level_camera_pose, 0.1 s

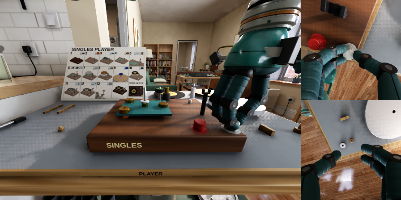R 366 1 224, -1 100 0, 25 0 97, 36, tips 0 -27 146, 12 26 146, -12 26 147. L 167 99 176, -3 100 -2, 97 3 25, 9, tips 0 12 144, 12 -14 145, -12 -15 146. Base. Head 0 19. Camera 178, 0 32 95, 100 0 0
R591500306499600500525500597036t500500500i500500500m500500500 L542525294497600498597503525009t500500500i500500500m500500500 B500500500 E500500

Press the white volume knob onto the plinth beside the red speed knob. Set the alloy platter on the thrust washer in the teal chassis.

R592500306499600500525500597036i500499500 L542528294497600498597504525000t500464475i500532482m500534481
